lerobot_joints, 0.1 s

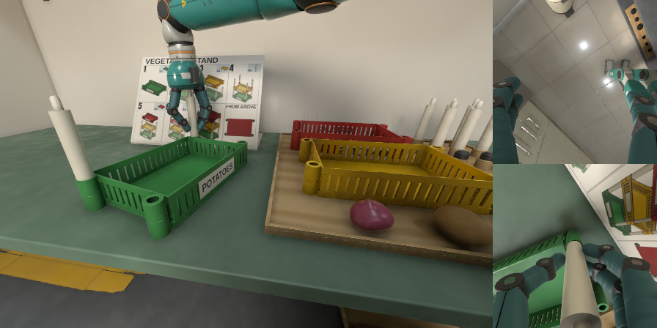R joints 95 46 -75 46 -89 90 -74, 633 -288 945, -2 -4 -100, 7 -100 4, 17, tips 0 -20 144, 12 17 146, -12 10 146. L joints 99 134 -74 115 -66 101 -84, 234 522 1116, 0 0 -100, 0 -100 0, 126, tips 0 75 145, 12 -74 147, -12 -74 147. Torso joints 467. Base. Head -42 24. Camera 176 -62 1051, 68 -61 -41, -67 -74 0
{"right_j1.pos": 94.9, "right_j2.pos": 45.9, "right_j3.pos": -74.6, "right_j4.pos": 45.6, "right_j5.pos": -88.8, "right_j6.pos": 90.3, "right_j7.pos": -74.1, "right_grip.pos": 13, "right_thumb_x.pos": 0.0, "right_thumb_y.pos": -20.0, "right_thumb_z.pos": 144.2, "right_index_x.pos": 11.5, "right_index_y.pos": 17.2, "right_index_z.pos": 145.8, "right_middle_x.pos": -11.5, "right_middle_y.pos": 10.4, "right_middle_z.pos": 145.9, "left_j1.pos": 99.1, "left_j2.pos": 134.1, "left_j3.pos": -73.6, "left_j4.pos": 115.1, "left_j5.pos": -65.7, "left_j6.pos": 100.8, "left_j7.pos": -83.9, "left_grip.pos": 100, "left_thumb_x.pos": 0.0, "left_thumb_y.pos": 75.1, "left_thumb_z.pos": 145.4, "left_index_x.pos": 11.5, "left_index_y.pos": -74.0, "left_index_z.pos": 146.6, "left_middle_x.pos": -11.5, "left_middle_y.pos": -74.0, "left_middle_z.pos": 146.6, "t1.pos": 467.0, "forward.pos": 0.0, "left.pos": 0.0, "turn_left.pos": 0.0, "pan.pos": -42.0, "tilt.pos": 24.0}

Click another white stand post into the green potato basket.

{"right_j1.pos": 95.4, "right_j2.pos": 50.6, "right_j3.pos": -75.0, "right_j4.pos": 54.7, "right_j5.pos": -87.4, "right_j6.pos": 91.0, "right_j7.pos": -69.5, "right_grip.pos": 31, "right_thumb_x.pos": 0.0, "right_thumb_y.pos": -28.0, "right_thumb_z.pos": 145.1, "right_index_x.pos": 11.5, "right_index_y.pos": 25.3, "right_index_z.pos": 146.2, "right_middle_x.pos": -11.5, "right_middle_y.pos": 28.0, "right_middle_z.pos": 146.0, "left_j1.pos": 99.1, "left_j2.pos": 134.2, "left_j3.pos": -73.6, "left_j4.pos": 115.2, "left_j5.pos": -65.7, "left_j6.pos": 100.8, "left_j7.pos": -83.9, "left_grip.pos": 100, "left_thumb_x.pos": 0.0, "left_thumb_y.pos": 75.1, "left_thumb_z.pos": 145.4, "left_index_x.pos": 11.5, "left_index_y.pos": -74.0, "left_index_z.pos": 146.6, "left_middle_x.pos": -11.5, "left_middle_y.pos": -74.0, "left_middle_z.pos": 146.5, "t1.pos": 466.9, "forward.pos": 0.0, "left.pos": 0.0, "turn_left.pos": 0.0, "pan.pos": -42.0, "tilt.pos": 24.0}
